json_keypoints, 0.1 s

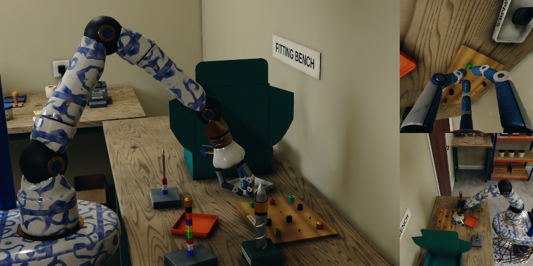R 571 87 917, 36 2 -93, 93 7 36, 18, tips 0 -8 147, 18 11 146, -18 11 147. Base. Camera 180 -1390 1554, 18 94 -30, 98 -19 -3
{"arm": {"points": [528.0, 85.2, 1029.2, 553.7, 86.1, 910.5, 588.7, 88.7, 924.0], "thumb": [0.0, -8.2, 147.1], "index": [18.0, 10.6, 146.3], "middle": [-18.4, 10.6, 146.9]}, "base": [0.0, 0.0, 0.000]}

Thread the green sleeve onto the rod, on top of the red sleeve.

{"arm": {"points": [534.7, 84.6, 1022.5, 561.6, 86.2, 904.1, 596.4, 88.9, 918.0], "thumb": [0.0, -8.3, 147.1], "index": [17.8, 10.4, 146.7], "middle": [-18.8, 11.0, 147.1]}, "base": [0.0, 0.1, 0.000]}
